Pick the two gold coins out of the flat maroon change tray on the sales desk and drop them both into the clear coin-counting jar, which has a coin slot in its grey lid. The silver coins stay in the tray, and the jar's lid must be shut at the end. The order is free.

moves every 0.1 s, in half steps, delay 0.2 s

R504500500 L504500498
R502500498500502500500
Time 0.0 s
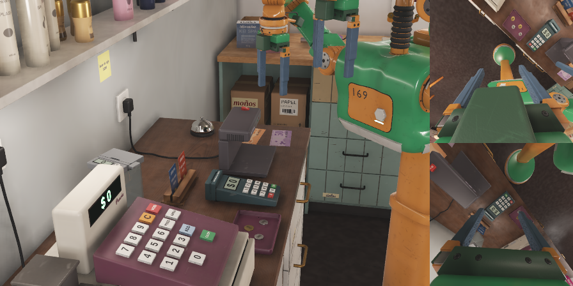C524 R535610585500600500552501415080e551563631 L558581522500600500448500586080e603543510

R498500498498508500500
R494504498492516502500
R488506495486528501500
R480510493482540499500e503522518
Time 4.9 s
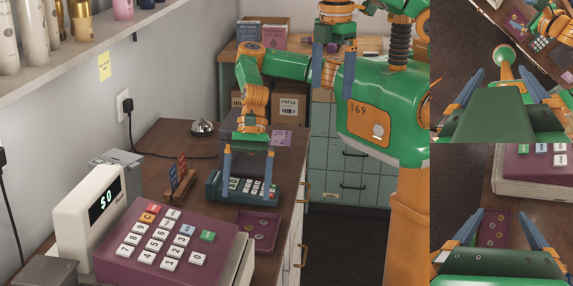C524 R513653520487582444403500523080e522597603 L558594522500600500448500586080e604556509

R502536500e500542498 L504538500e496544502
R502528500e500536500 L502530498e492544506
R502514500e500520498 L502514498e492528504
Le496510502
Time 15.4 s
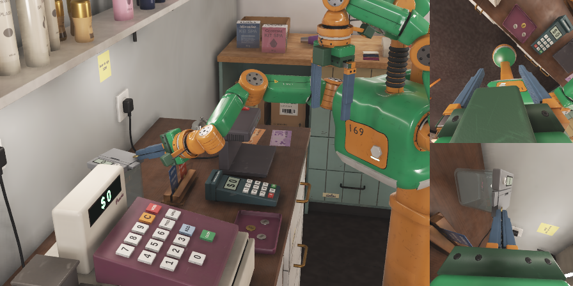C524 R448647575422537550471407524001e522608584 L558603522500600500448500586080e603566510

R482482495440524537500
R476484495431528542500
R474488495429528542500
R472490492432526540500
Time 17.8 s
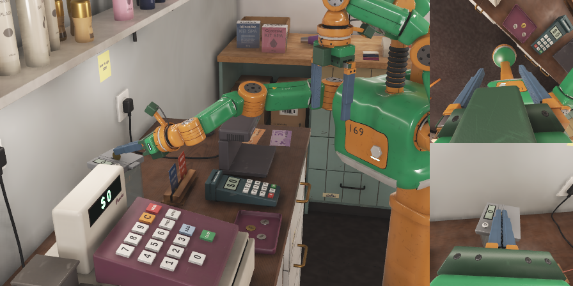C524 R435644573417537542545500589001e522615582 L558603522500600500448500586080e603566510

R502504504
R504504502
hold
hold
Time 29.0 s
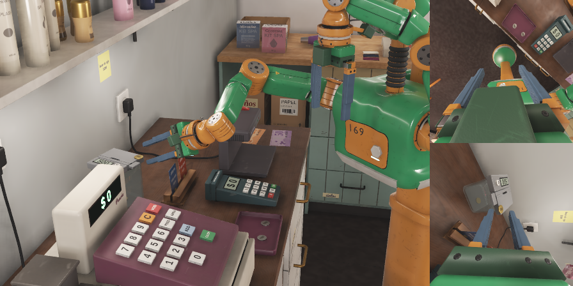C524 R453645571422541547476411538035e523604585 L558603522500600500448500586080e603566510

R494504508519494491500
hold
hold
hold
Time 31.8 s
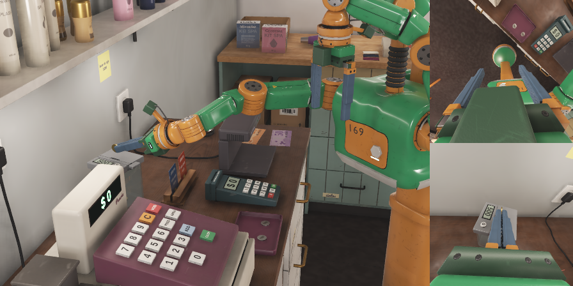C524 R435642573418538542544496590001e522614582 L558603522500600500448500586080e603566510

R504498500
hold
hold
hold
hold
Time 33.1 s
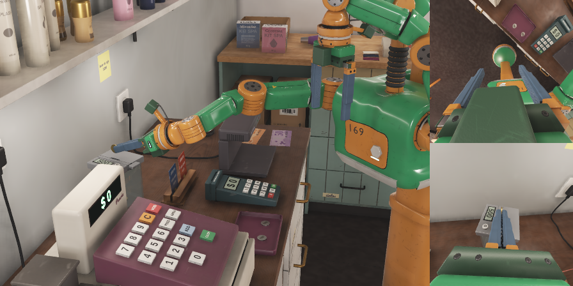C524 R435642573417537542545500589001e522614582 L558603522500600500448500586080e603566510

R506510500
R504510500498500500500
R504510500
R504510500
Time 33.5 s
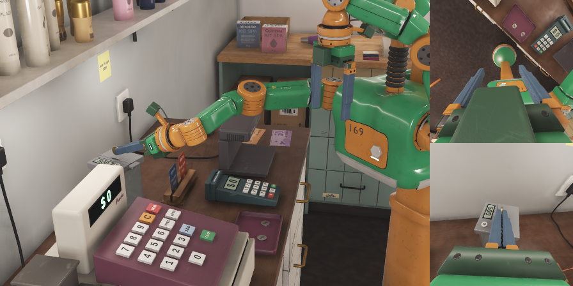C524 R435644573417537542545500589001e522615583 L558603522500600500448500586080e603566510

R506508500
R506506500
hold
hold
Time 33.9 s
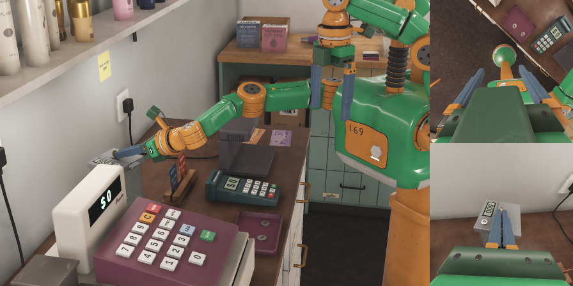C524 R435646573417537542545500589001e522616583 L558603522500600500448500586080e603566510

hold
R504498502500500500517
hold
hold
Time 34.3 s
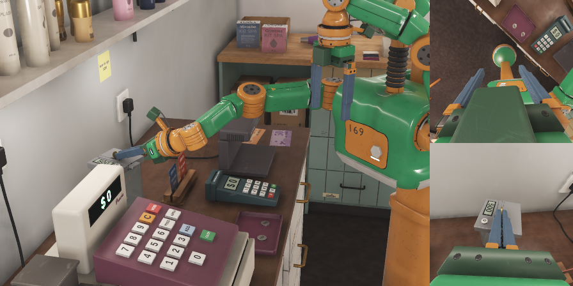C524 R435647573417538542545500589002e522616583 L558603522500600500448500586080e603566510

hold
R506494498
R510478497
R518460493500500496512
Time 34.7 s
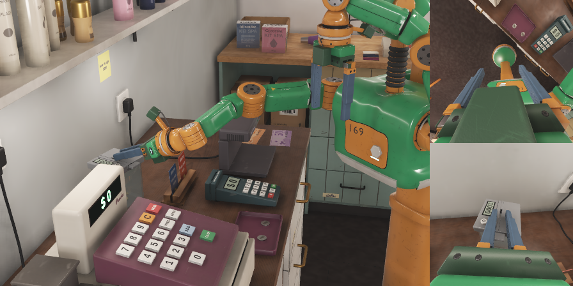C524 R435647573417538542545500589018e522616583 L558603522500600500448500586080e603566510

R529442488496500492500
R539430482495502488532
R545428481493502484500
R545434479491502481500
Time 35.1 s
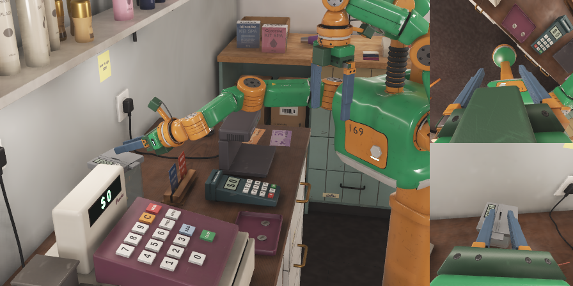C524 R439637571419542541545500589040e522608585 L558603522500600500448500586080e603566510

R539450480493502484500
R531466486495500488500
R516484493
hold
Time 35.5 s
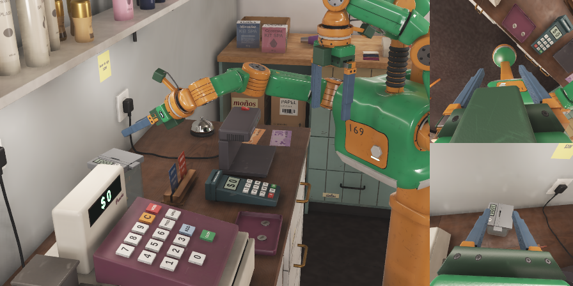C524 R448625567425554538545499589050e524601583 L558603522500600500448500586080e603566510

hold
R504498500
hold
hold
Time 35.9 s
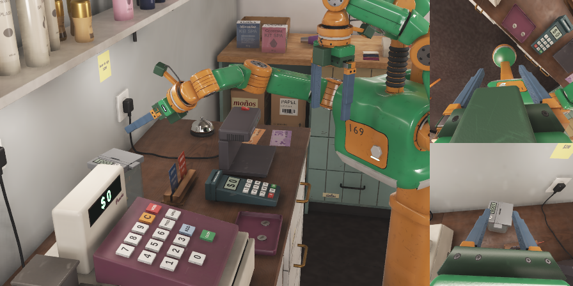C524 R449624566426556538545499589050e524601583 L558603522500600500448500586080e603566510

hold
hold
hold
hold
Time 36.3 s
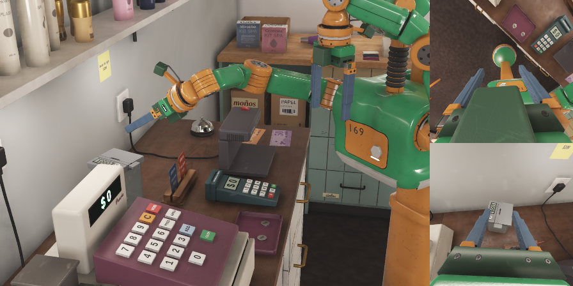C524 R449624566426556538545499589050e524601583 L558603522500600500448500586080e603566510

hold
hold
hold
hold
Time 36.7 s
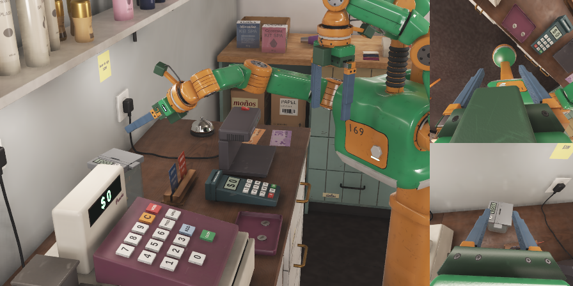C524 R449624566426556538545499589050e524601583 L558603522500600500448500586080e603566510

done
